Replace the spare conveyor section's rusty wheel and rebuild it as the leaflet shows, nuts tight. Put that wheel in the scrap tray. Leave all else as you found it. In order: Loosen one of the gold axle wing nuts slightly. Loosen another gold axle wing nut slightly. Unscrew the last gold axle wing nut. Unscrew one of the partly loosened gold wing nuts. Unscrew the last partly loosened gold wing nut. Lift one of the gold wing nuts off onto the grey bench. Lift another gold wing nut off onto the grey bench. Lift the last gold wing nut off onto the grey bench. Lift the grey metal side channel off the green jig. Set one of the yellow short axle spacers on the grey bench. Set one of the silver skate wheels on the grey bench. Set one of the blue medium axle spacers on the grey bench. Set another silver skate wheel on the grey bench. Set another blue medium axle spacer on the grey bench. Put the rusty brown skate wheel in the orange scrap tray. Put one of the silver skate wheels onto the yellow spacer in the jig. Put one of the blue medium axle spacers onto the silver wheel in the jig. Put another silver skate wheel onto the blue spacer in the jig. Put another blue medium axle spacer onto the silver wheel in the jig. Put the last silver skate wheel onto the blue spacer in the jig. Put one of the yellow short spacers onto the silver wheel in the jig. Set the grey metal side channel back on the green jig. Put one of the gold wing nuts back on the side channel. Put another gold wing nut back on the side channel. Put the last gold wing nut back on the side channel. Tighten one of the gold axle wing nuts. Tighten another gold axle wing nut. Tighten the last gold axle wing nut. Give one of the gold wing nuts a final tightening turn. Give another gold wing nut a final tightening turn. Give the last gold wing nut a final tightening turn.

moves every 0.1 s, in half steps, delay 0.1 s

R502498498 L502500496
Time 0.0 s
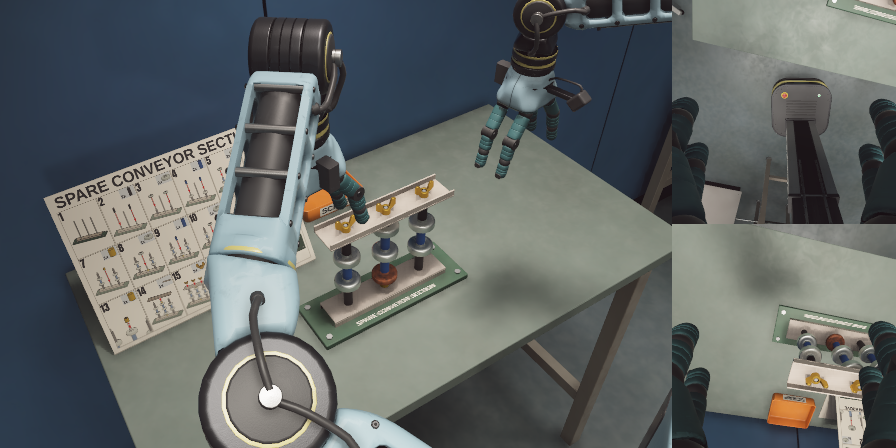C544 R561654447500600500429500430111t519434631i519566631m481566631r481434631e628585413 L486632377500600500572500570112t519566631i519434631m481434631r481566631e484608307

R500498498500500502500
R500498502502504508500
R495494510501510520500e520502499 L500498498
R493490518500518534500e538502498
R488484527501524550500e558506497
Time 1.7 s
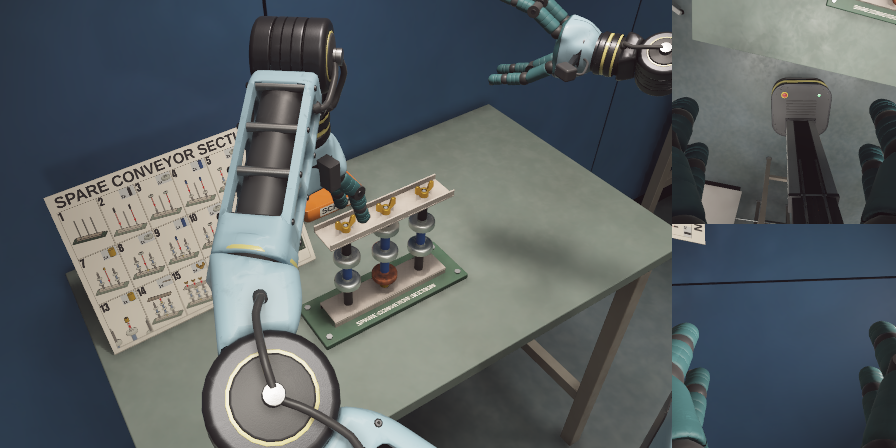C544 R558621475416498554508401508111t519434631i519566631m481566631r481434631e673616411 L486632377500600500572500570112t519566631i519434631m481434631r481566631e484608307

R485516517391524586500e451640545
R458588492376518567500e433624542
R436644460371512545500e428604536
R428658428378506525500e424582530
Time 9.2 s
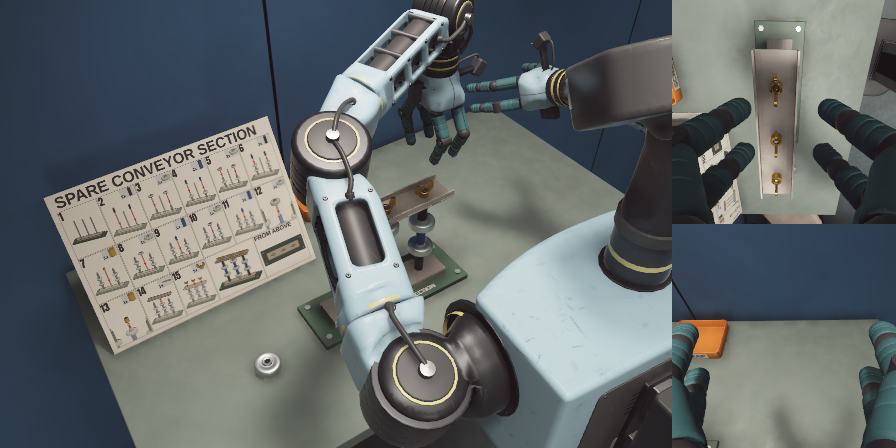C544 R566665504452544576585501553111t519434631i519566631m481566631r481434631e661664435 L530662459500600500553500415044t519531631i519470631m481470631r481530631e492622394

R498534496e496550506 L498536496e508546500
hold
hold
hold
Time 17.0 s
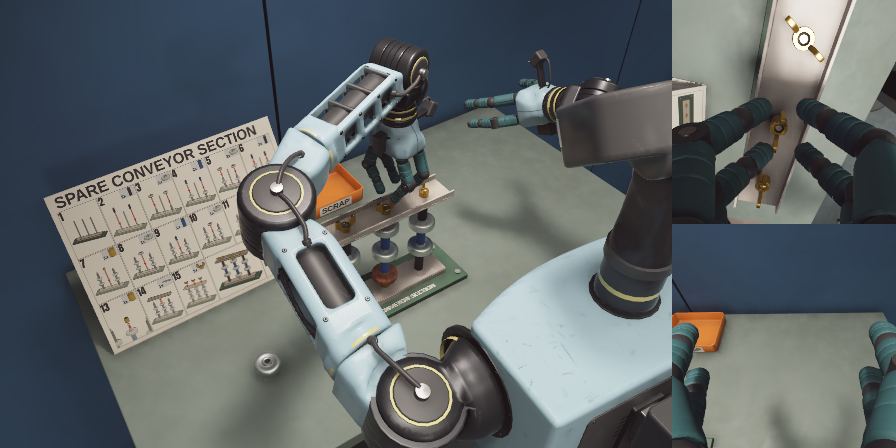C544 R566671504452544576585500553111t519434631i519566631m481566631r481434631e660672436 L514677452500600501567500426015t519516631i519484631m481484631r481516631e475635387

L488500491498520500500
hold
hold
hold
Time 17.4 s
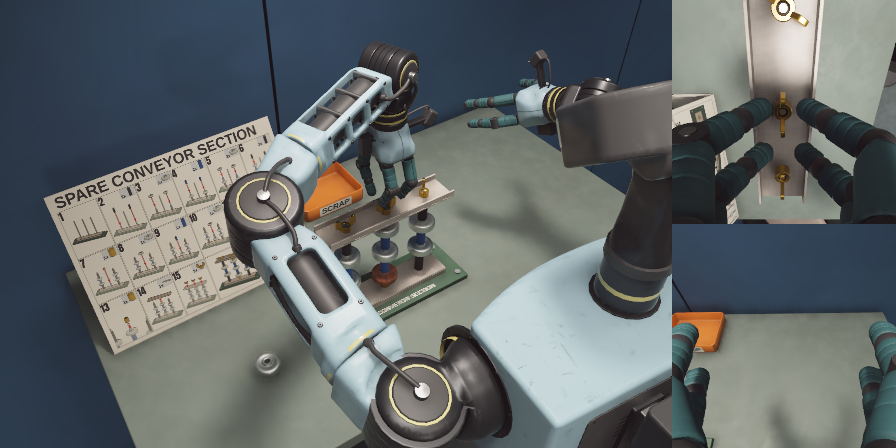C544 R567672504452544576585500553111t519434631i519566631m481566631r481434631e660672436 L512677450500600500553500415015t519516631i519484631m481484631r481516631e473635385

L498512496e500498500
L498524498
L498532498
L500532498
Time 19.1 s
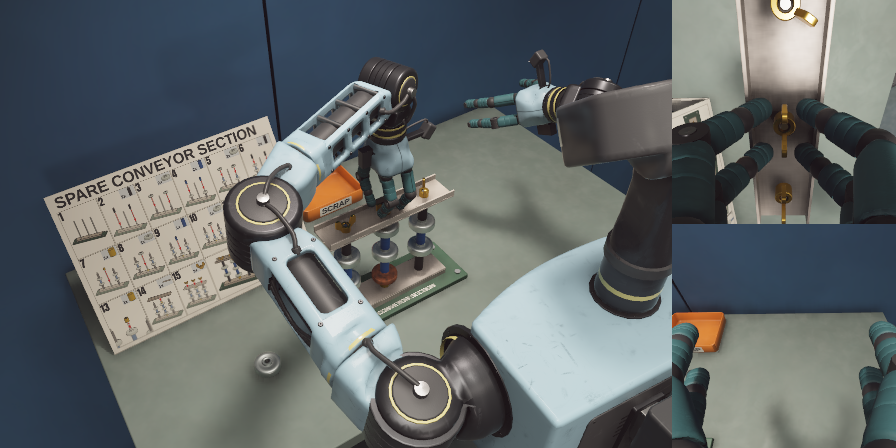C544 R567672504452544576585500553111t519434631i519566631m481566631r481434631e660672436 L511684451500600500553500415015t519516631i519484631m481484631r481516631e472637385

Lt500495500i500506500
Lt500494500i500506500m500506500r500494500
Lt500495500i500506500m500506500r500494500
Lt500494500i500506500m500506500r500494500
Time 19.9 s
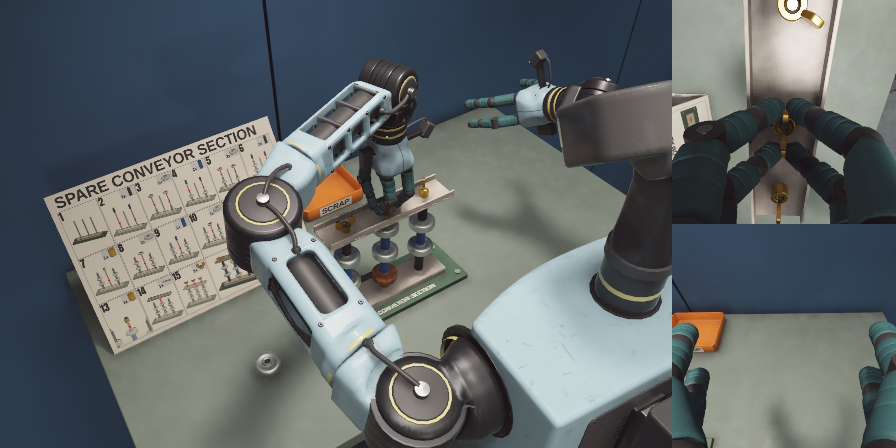C544 R567672504452544576585500553111t519434631i519566631m481566631r481434631e660672436 L512684451500600500561500420000t518509632i519494631m481493631r481506631e472637385

L500498498500414500500i500532475r500469476
L500498498500414500500t500474484
L498498498500412500500
L498498498500414500500
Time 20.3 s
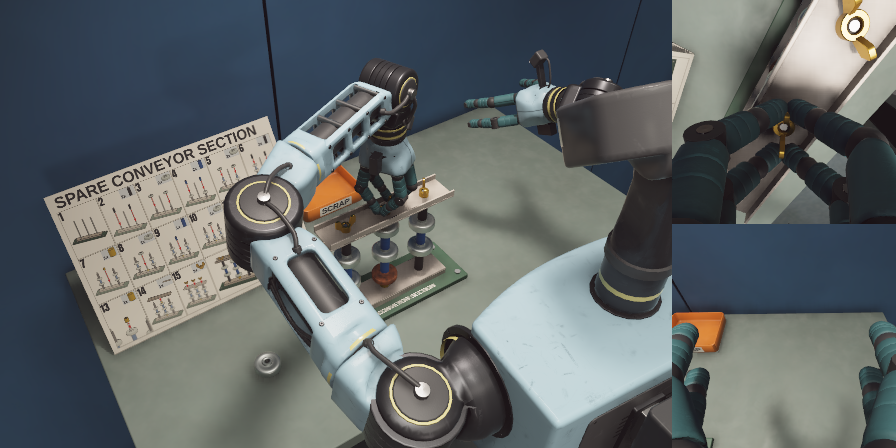C544 R567672504452544576585500553111t519434631i519566631m481566631r481434631e660672436 L512684451500600500591500460000t518508631i519495630m481493631r481505630e472636385

L498498498502430500500
L500498498502458500500
hold
hold
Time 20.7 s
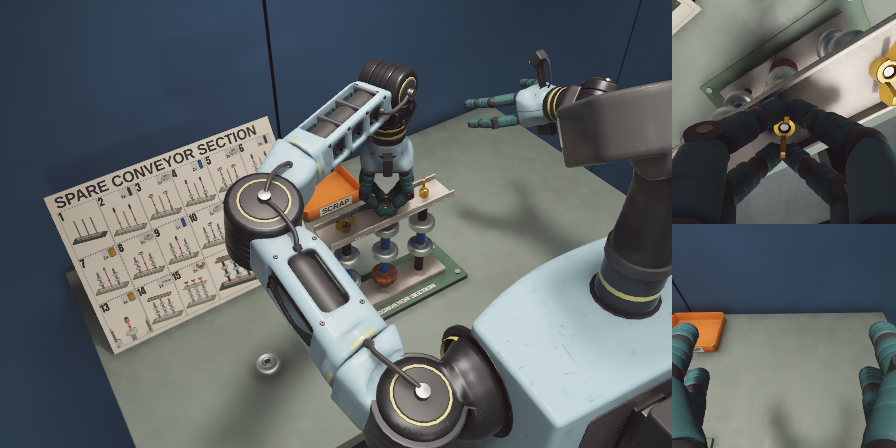C544 R567671504452544576585500553111t519434631i519566631m481566631r481434631e660672436 L511684451500600500600500502000t518508631i519495630m481493631r481506630e472635385

hold
L500498498500500500500t500480489i500526483m500529481r500474483
Lt500493497i500509495m500511495r500490495
Lt500501500i500499500m500499500r500501500
Lt500503500i500497500m500497500r500503500
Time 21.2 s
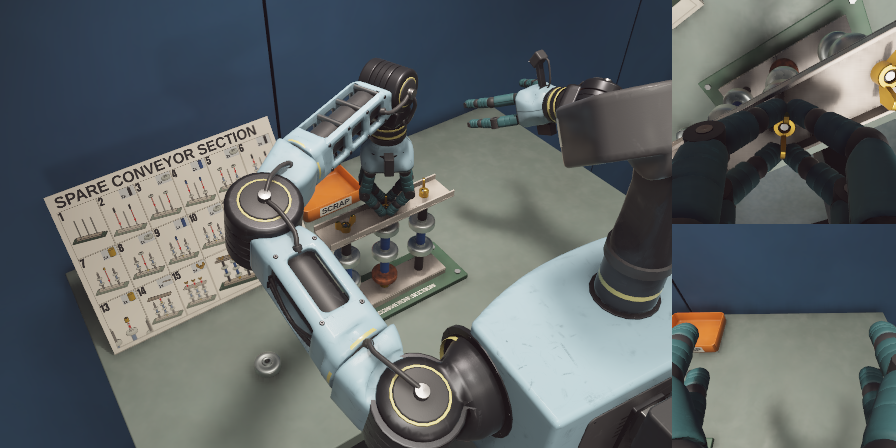C544 R566671504452544576585500553111t519434631i519566631m481566631r481434631e660672436 L511684451500600500600500504000t518509631i519494630m481492631r481506630e472635385

Lt500505500i500496500m500494500r500505500
Lt500507500i500492500m500492500r500509500
Lt500505500i500491500m500494500r500509501
Lt500502500i500490501m500497500r500510501
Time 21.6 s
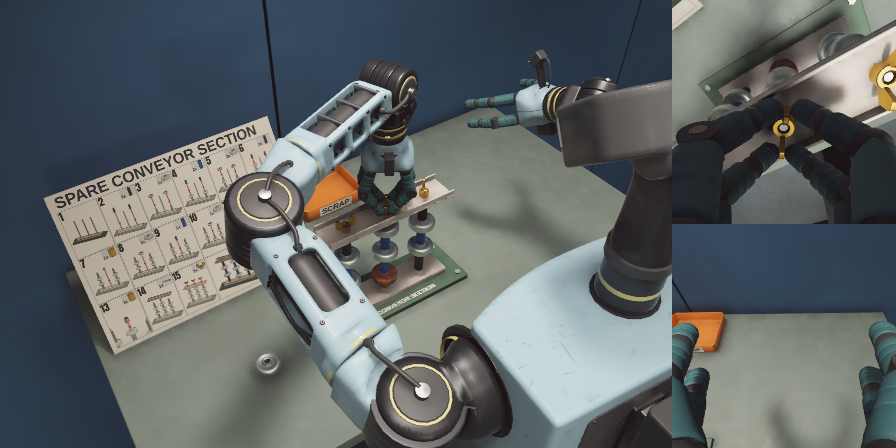C544 R567672504452544576585500553111t519434631i519566631m481566631r481434631e660672436 L512684451500600500600500504005t518513631i519492630m481489631r481509630e472635385

Li500492501r500507501
Li500494501r500505501
hold
hold
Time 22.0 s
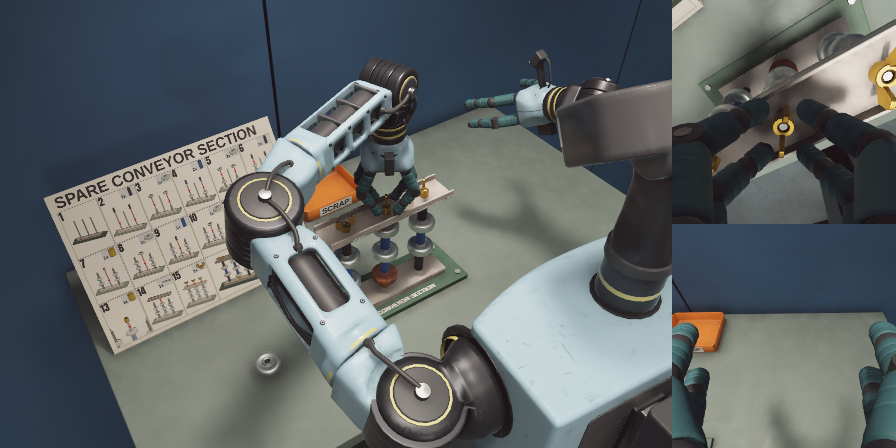C544 R567672504452544576585500553111t519434631i519566631m481566631r481434631e660672436 L512684451500600500600500504017t518516631i519482631m481485631r481517631e472635385

L498484496i500498501
L496468496i500499501r500501501
L492460494500506500500i500502500r500499500
L487464489500514500500i500504500r500497500
L475478481500538500500
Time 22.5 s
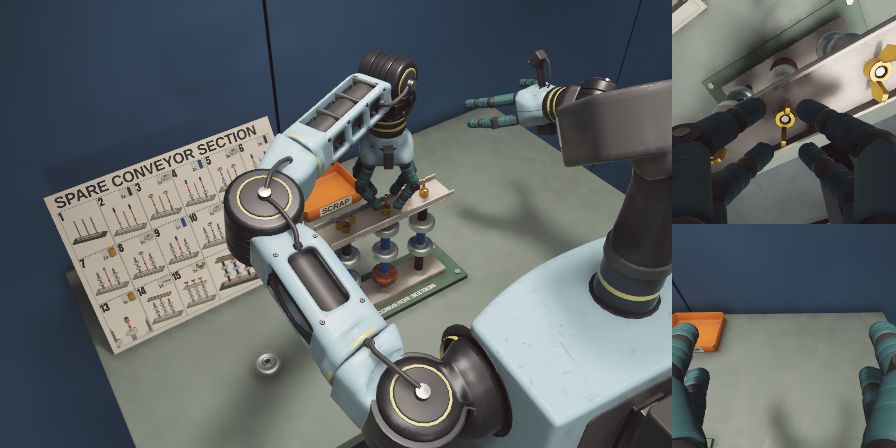C544 R566672504452544576585500553111t519434631i519566631m481566631r481434631e660672436 L511680451500600500600500503019t518516631i519480632m481485631r481519631e472634385

L467490476500564500500
L456498469500584500500
L450502465500592500500r500499500e462504466
L446502463500594500500e462508466
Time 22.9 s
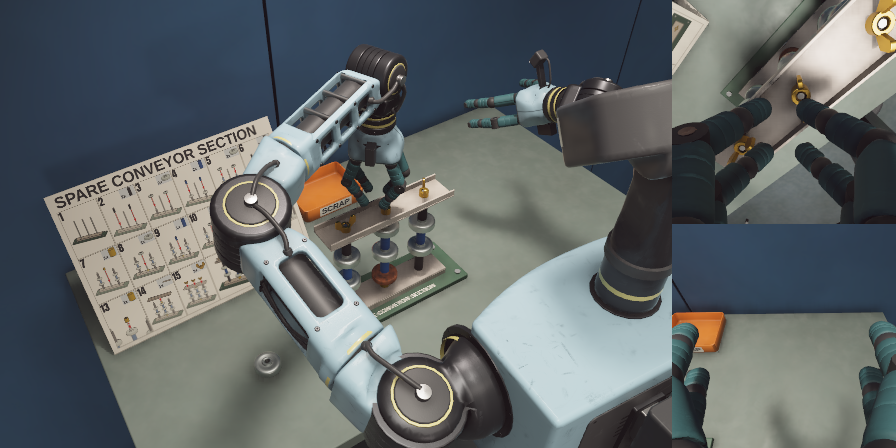C544 R567672504452544576585500553111t519434631i519566631m481566631r481434631e660672436 L506677447500600500596500470016t518516631i519484631m481485631r481516631e468634381

L448502465500592500500e464512466
L456500469500578500500e472512472
L465500476500560500500
L479500485500536500500
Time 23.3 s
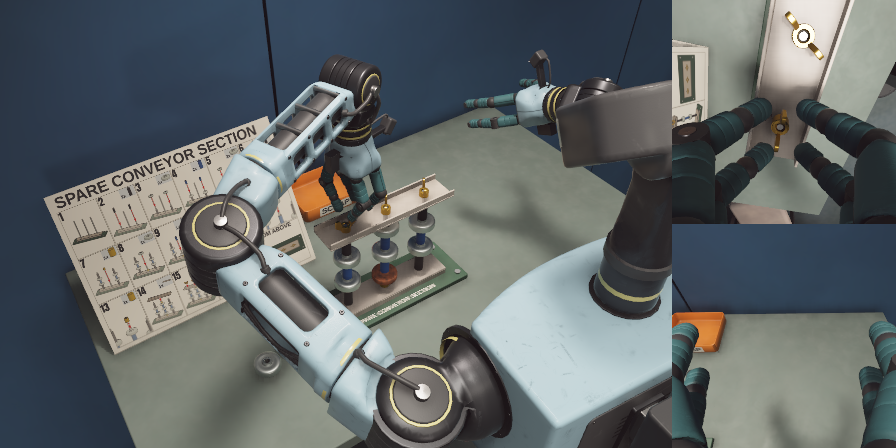C544 R566671504452544576585500553111t519434631i519566631m481566631r481434631e660672436 L497677442500600501566500425016t518516631i519484631m481485631r481516631e461635374

hold
hold
hold
hold
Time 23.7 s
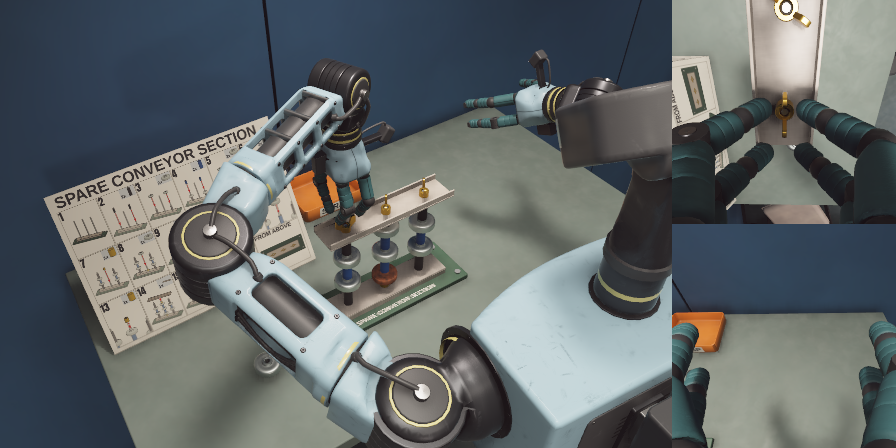C544 R566671504452544576585500553111t519434631i519566631m481566631r481434631e660672436 L494678440500600501553501415016t518516631i519484631m481485631r481516631e459636372

L500512496
L500524498498500502500
L500532498
L502532498
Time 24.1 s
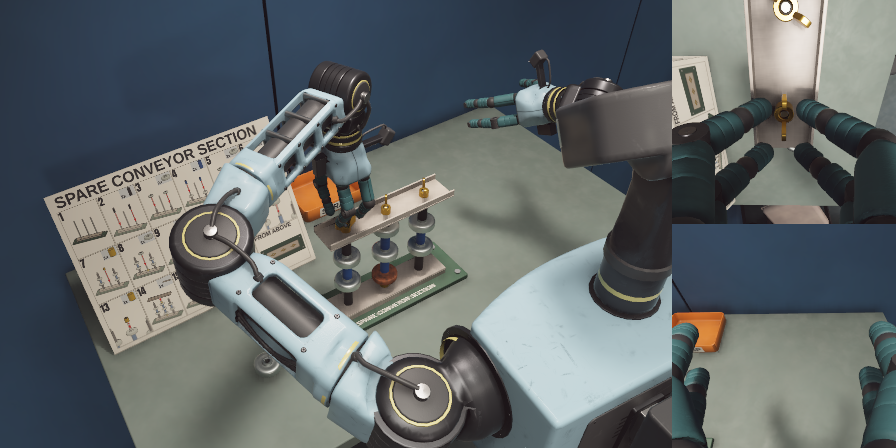C544 R566671504452544576585500553111t519434631i519566631m481566631r481434631e660672436 L494679440500600501553500415016t518516631i519484631m481485631r481516631e459637373

L502522498
hold
hold
hold
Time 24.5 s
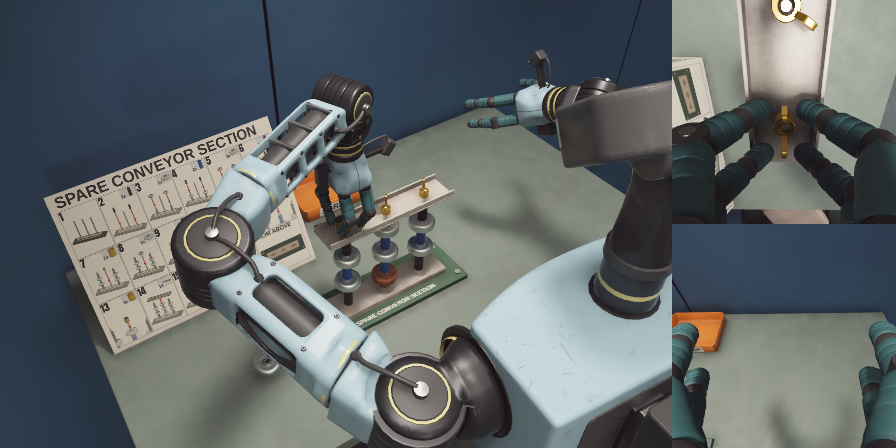C544 R566672504452544576585500553111t519434631i519566631m481566631r481434631e660672436 L495684440499600500553500415016t518516631i519484631m481485631r481516631e459638373

Lt500496500i500506500m500505500r500495500
hold
Lt500496500i500506500r500494500
Lt500496500i500506500m500505500r500494500
Lt500496500i500506500m500505500r500494500
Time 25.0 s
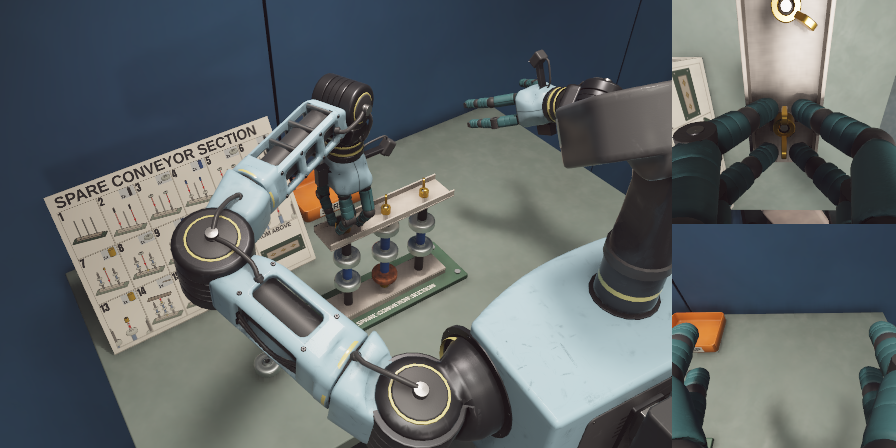C544 R566672504452544576585500553111t519434631i519566631m481566631r481434631e660672436 L495684440499600500553500415007t518512631i519489631m481489631r481511631e459638373

Lt500496500i500506500m500505500r500494500
L498500496500494500500t500496500i500501499m500501500r500500499
L498500496500470500500t500495498i500510495m500509496r500490495
L498500496500444500500t500486492i500525485m500523486r500475485
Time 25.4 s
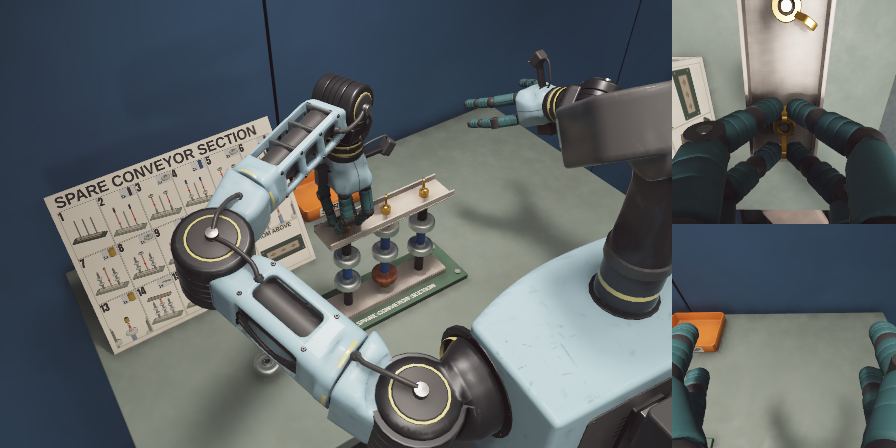C544 R566671504452544576585500553111t519434631i519566631m481566631r481434631e660672436 L495684440499600500554500416001t518509631i519492632m481491632r481509632e459638373

L498500498502424500500t500477485i500536474m500536474r500465475
L498500498502416500500t500474483i500534474m500540469r500467475
L498498496502414500500i500531476r500469476
L498498496500414500500m500539470
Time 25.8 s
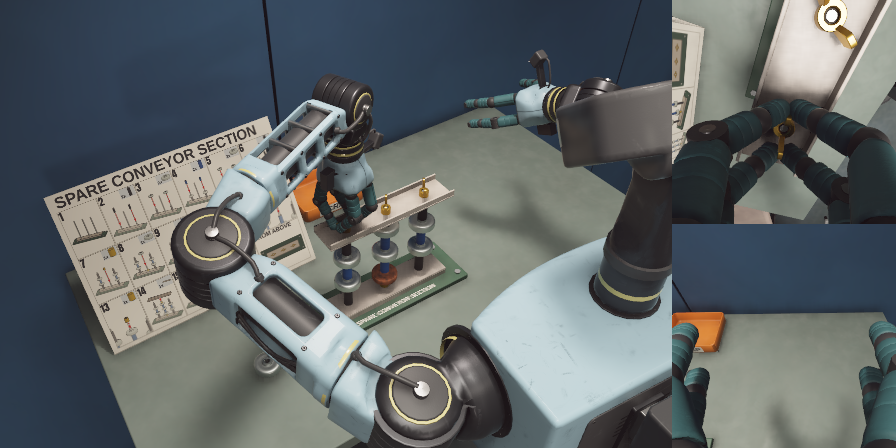C544 R567672504452544576585501553111t519434631i519566631m481566631r481434631e660672436 L495684440499600500582500443000t518510631i519497630m481490632r481504630e459638373

L500498496500414500500m500538471e502488498
L500498496500418500500i500532475m500539470
L500498496502442500500
hold
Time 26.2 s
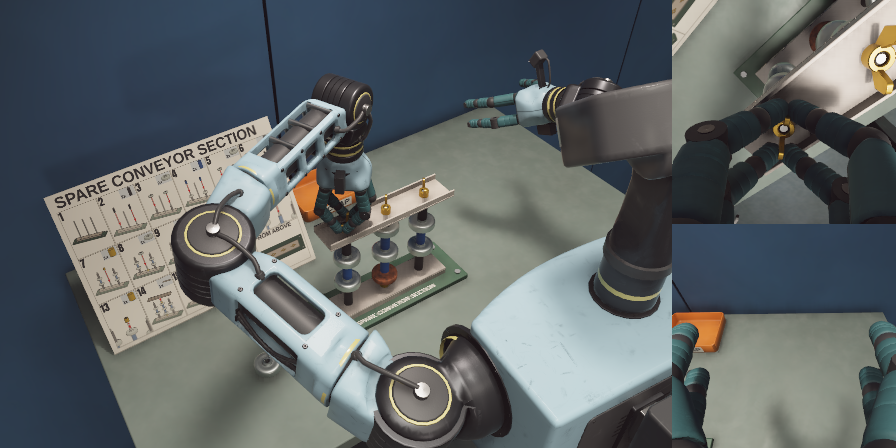C544 R566672504452544576585500553111t519434631i519566631m481566631r481434631e660672436 L495684440499600499600501491000t518509630i519496630m481491631r481504630e459636373

hold
hold
hold
Lt500486493i500518489m500522488r500483490
Lt500501500i500501500m500499500r500499500
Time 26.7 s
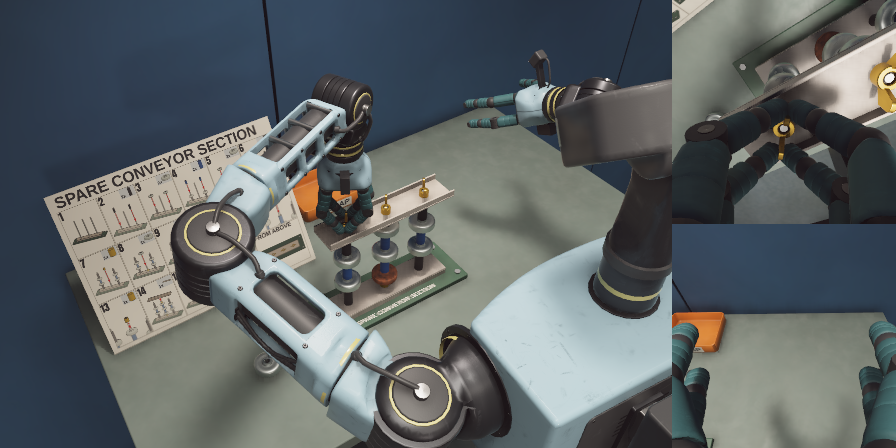C544 R566672504452544576585500553111t519434631i519566631m481566631r481434631e660672436 L495684440499600500600501504000t518509630i519496630m481491631r481504630e459636372

Lt500502500i500498500m500498500r500502500
Lt500504500i500496500m500496500r500504500
Lt500506500i500491500m500495500r500508500
Lt500506500i500490499m500496499r500510500
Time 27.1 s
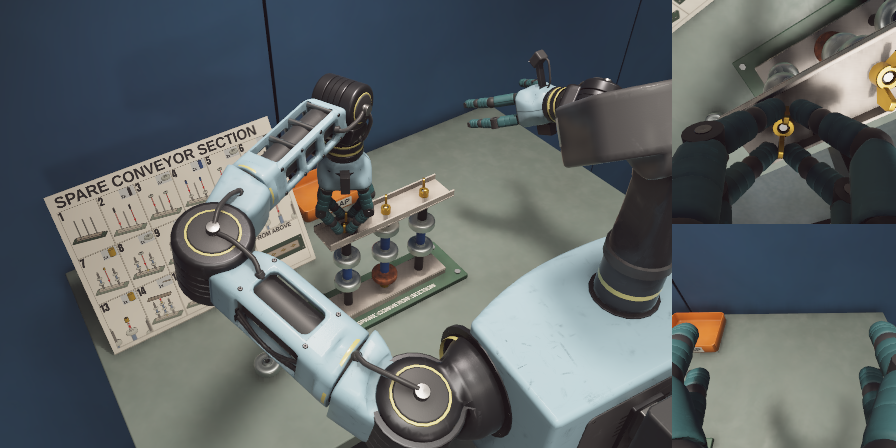C544 R566672504452544576585500553111t519434631i519566631m481566631r481434631e660672436 L495684440499600500600501504003t518512630i519493631m481488632r481507630e459636372

Lt500502501i500491500
Lm500499500r500507501
Lr500505501
Li500498501
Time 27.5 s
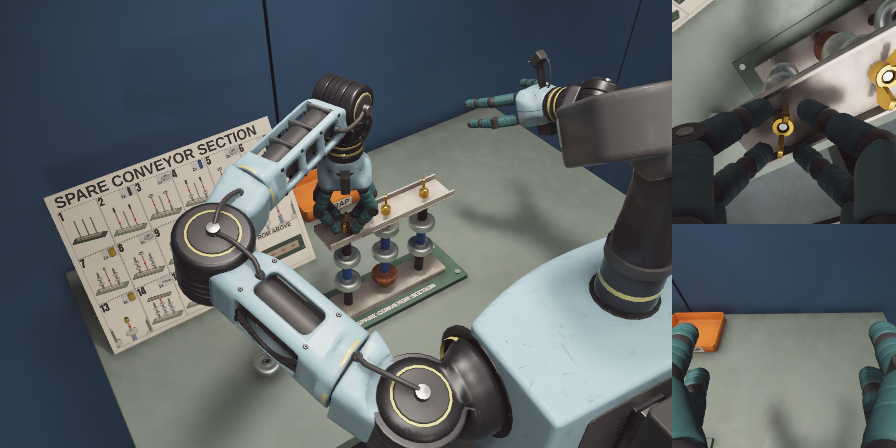C544 R567671504452544576585500553111t519434631i519566631m481566631r481434631e660672436 L495684440500600500600500504016t518516631i519485630m481484631r481515630e459636372

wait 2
L498478498i500499501r500502501
L500458498500498500500
L502450498502490496500i500501501r500499501
L506458496506478494500i500502500r500498500
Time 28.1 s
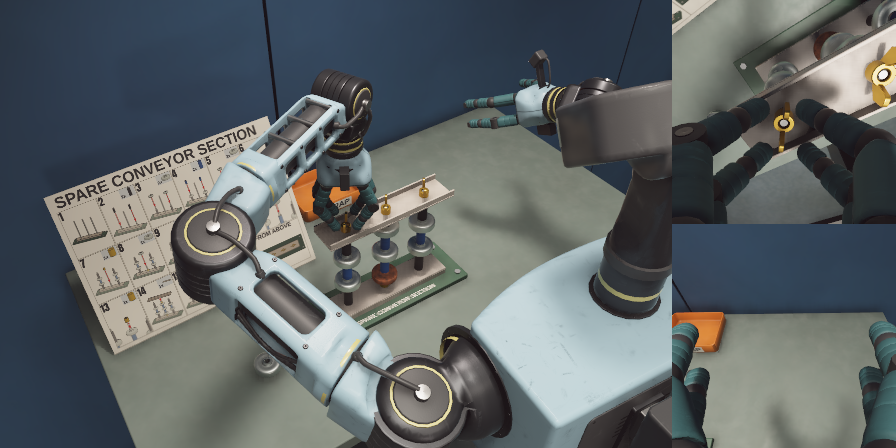C544 R566672504452544576585500553111t519434631i519566631m481566631r481434631e660672436 L495682440500600500600500504017t518515631i519482631m481484631r481518631e460635372

L508472496513458489500r500497500
L512480499519440485500
L516486499523428483500
L518488499525424485500
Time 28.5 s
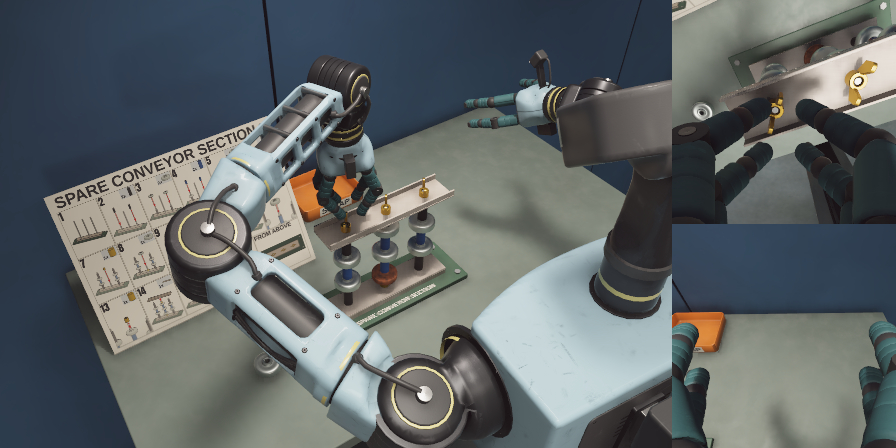C544 R567672504452544576585500553111t519434631i519566631m481566631r481434631e660672436 L496675441504600507597494525015t518515631i519484632m481484631r481516632e458633370

L516490497523434489500
L514492497518448493500
L510496499512470497500
L504498498506486498500
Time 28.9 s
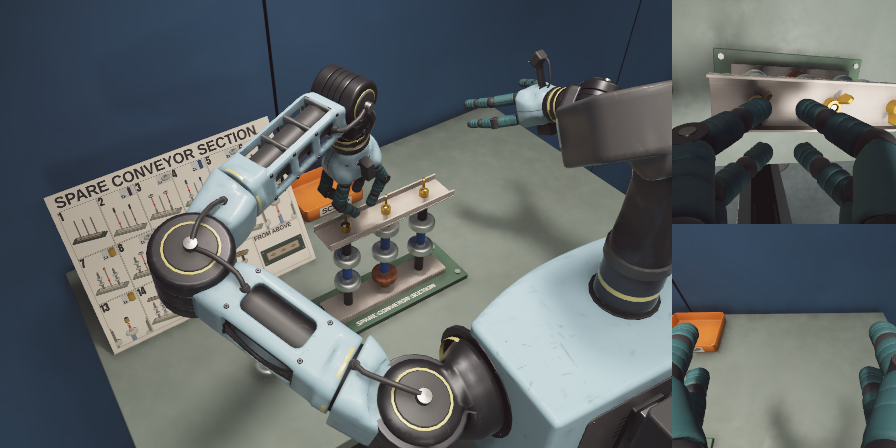C544 R566671504452544576585500553111t519434631i519566631m481566631r481434631e660672436 L499673441505597523578482560015t518515631i519484632m481484631r481515631e455633365

hold
hold
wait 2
Lt500493501i500501502m500502502r500499502
Lt500475499i500501505m500501506r500498505
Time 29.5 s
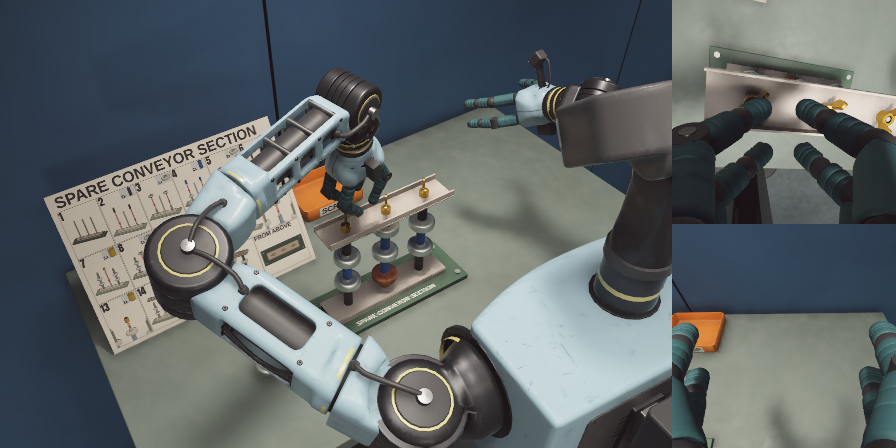C544 R566671504452544576585500553111t519434631i519566631m481566631r481434631e660672436 L500673441504596526574479564015t518515631i519484632m481484631r481515631e455633364

Lt500458492i500502507m500502508r500496507
Lt500459487i500502506m500502506r500499507
Lt500470486i500507503m500505503r500496503
Lt501477485r500496501
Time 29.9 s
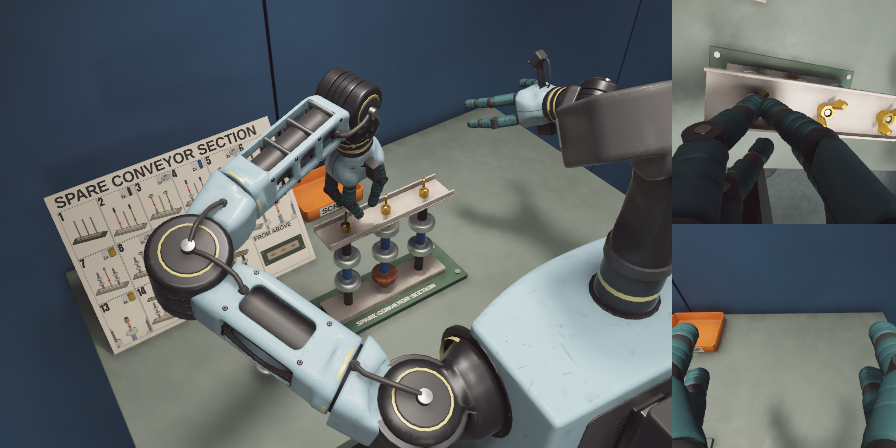C544 R566672504452544576585500553111t519434631i519566631m481566631r481434631e660672436 L500673441504596526574479564000t518490632i519479638m481484638r481514637e455633364

Lt500488491i500511500m500504500r500498500
Lt498495495i500514498m500503498r500499499
Lt493502498i500518490m500504490r500500491
Lt487514502i500516476m500500477r500500476
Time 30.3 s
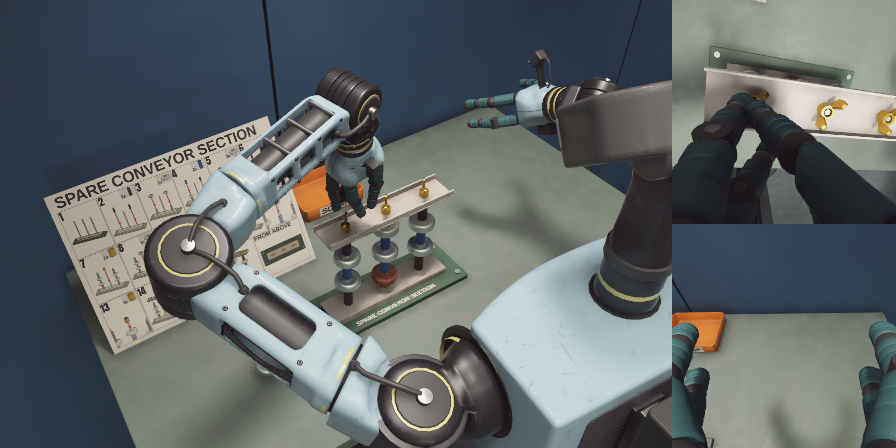C544 R566672504452544576585500553111t519434631i519566631m481566631r481434631e660672436 L500673441504596526574479564000t518481629i519470641m481490639r481511640e455633364

Lt487517502i500513471m500496470r500503472
Lt491514501i500509472m500494474r500503476
Lt495509501i500505482r500503486
Lt497504500i500499493m500499493r500502494
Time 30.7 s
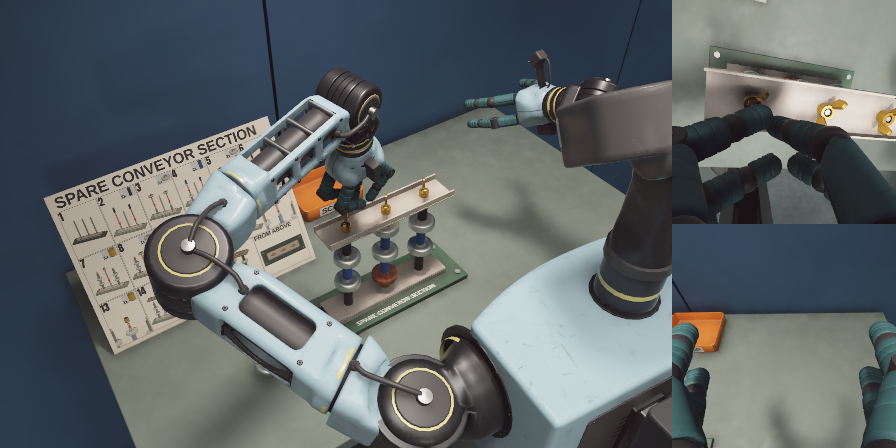C544 R566672504452544576585500553111t519434631i519566631m481566631r481434631e660672436 L500673441504596526574479564000t504497631i519486616m481490613r481511615e455633364

Li500498497m500499497r500502497
L500502498t499500500i500499497r500501497
L500512498r500500497
L500526498t499499500i500501498
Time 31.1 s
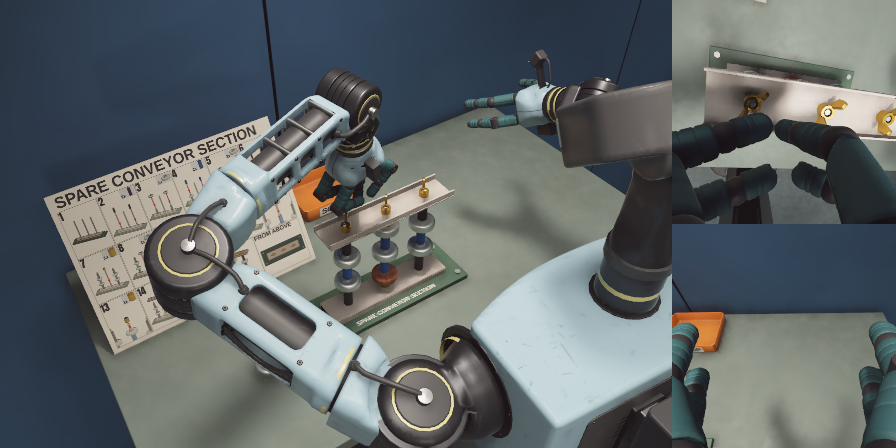C544 R566672504452544576585500553111t519434631i519566631m481566631r481434631e660672436 L500673441504596526574479564000t502501631i519486608m481488606r481513608e455633364

L498536496t499498500i500501499e498508500
L498542496i500501499r500500499
L500542496t499499500
L500538498
